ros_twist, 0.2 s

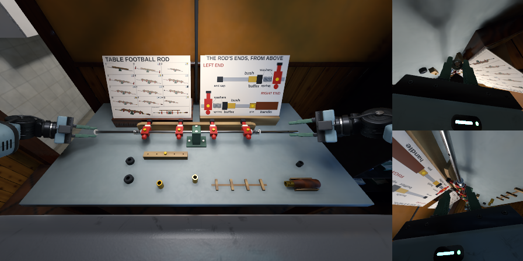R 492 -401 1042, 44 70 -56, -80 1 -61, 38. L 535 485 977, 41 -71 -57, 81 0 59, 25. Base. Head 0 46. Camera 113 0 1429, 69 0 -72, 0 -100 0

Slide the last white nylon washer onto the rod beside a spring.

right_twist: {linear: {x: 0.000, y: 0.000, z: 0.000}, angular: {x: 0.00, y: 0.00, z: 0.00}}
right_gripper: {position: 0.038}
left_twist: {linear: {x: 0.000, y: -0.071, z: 0.000}, angular: {x: 0.00, y: 0.00, z: 0.00}}
left_gripper: {position: 0.000}
cmd_vel: {linear: {x: 0.000, y: 0.000}, angular: {z: 0.00}}
head: {pan: 0.00, tilt: 0.00}
